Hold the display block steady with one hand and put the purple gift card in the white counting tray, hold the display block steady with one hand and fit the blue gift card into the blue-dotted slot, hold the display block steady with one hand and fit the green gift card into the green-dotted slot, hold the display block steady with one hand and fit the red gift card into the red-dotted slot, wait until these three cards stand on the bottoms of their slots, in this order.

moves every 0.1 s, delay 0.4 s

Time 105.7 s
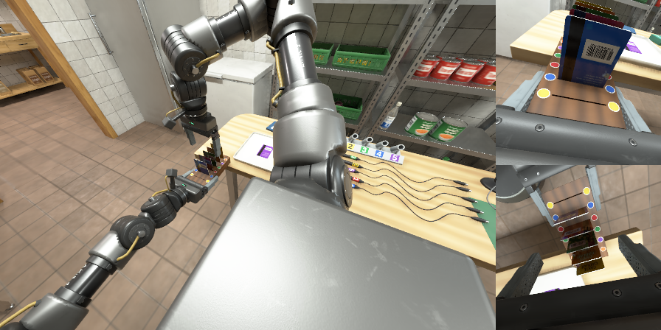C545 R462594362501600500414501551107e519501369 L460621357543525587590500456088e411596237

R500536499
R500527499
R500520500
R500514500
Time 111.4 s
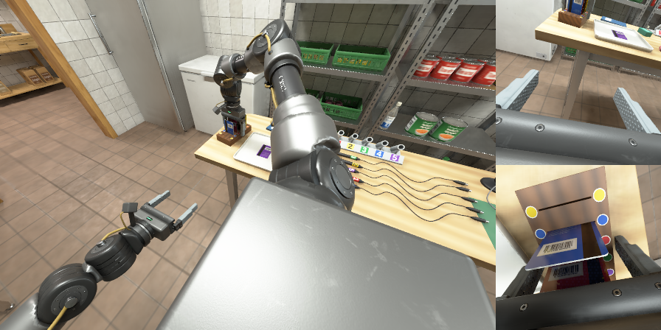C545 R483619426500600500420500560109e519524380 L445618326542525587590500456106e390598208

R500468500
R500457500
R500450499
R500450497
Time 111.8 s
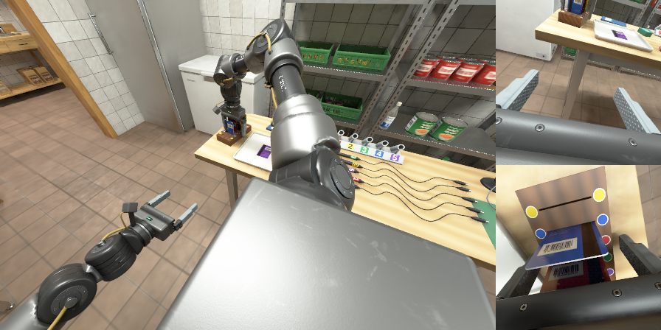C545 R483617426500600500420500560109e520522379 L445618326542525587590500456106e390597208

R501453492500500500500
R503460482
R504469475
R504476475e516479487
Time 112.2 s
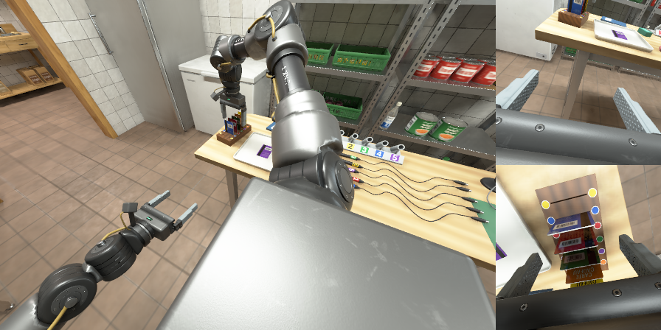C545 R483599426500600500420500560109e520512375 L445618326542525587590500456106e390598208

R503485482e510484489
R501493491
hold
hold
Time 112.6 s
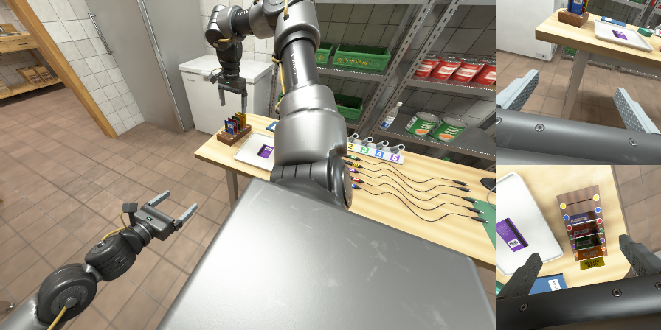C545 R484584419500600501420499560109e526502370 L445618326542525587590500456106e390598208

hold
R500500499
hold
hold
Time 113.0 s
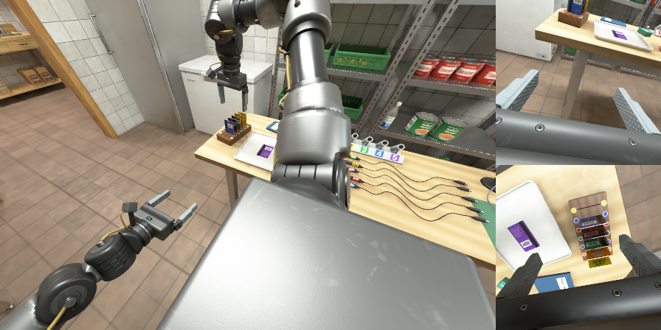C545 R485580415500600500420500560109e527500369 L445617326542525587590500456106e390597208

hold
hold
hold
hold
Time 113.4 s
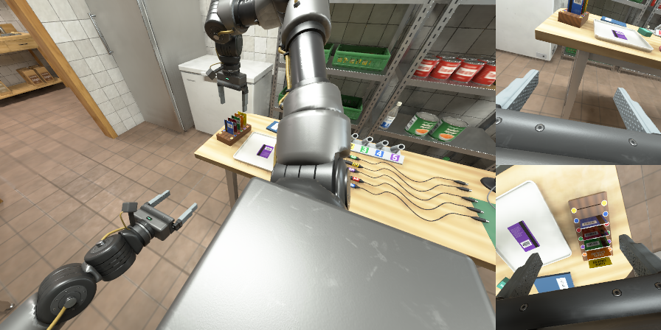C545 R485581415500600500420500560109e527500369 L445617326542525587590500456106e390597208

hold
hold
hold
hold
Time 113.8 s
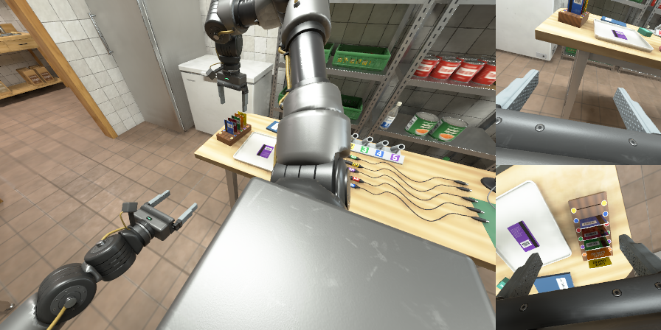C545 R485581415500600500420500560109e527500368 L445617326542525587590500456106e390597208

hold
hold
hold
hold
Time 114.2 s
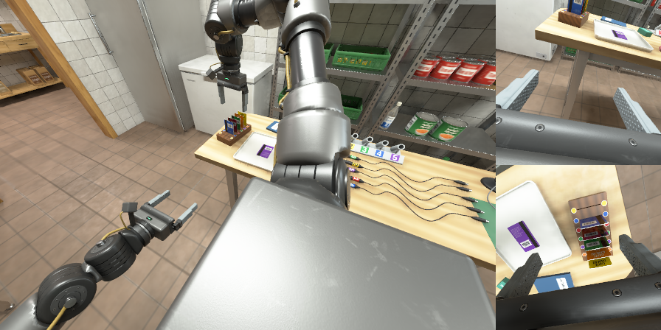C545 R485581415500600500420500560109e527500369 L445617326542525587590500456106e390597208

done
